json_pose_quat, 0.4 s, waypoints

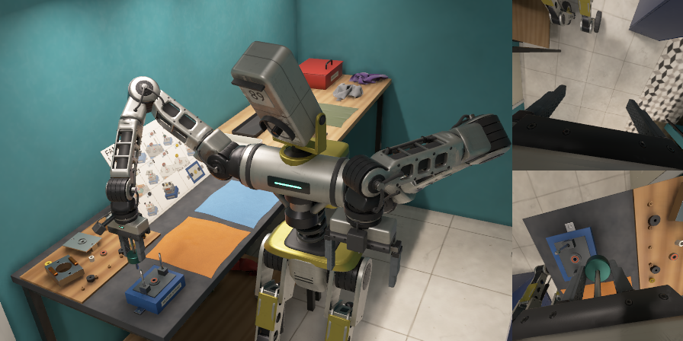R 298 -397 124, 1 0 -100, 0 -100 0, 42. L 364 270 335, 0 0 -100, 0 100 0, 110. Base. Camera 1102 480 970, -76 -44 -47, -47 88 -7
{"right": {"position": [0.298, -0.397, 0.124], "rotation": [0.001, -1.000, 0.002, -0.004], "gripper": 0.042}, "left": {"position": [0.364, 0.270, 0.335], "rotation": [0.001, 0.000, 1.000, 0.000], "gripper": 0.110}, "base": [0.000, 0.000, 0.000]}

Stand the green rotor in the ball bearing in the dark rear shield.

{"right": {"position": [0.300, -0.387, 0.123], "rotation": [0.002, -1.000, 0.002, -0.004], "gripper": 0.034}, "base": [-0.001, 0.000, 0.000]}
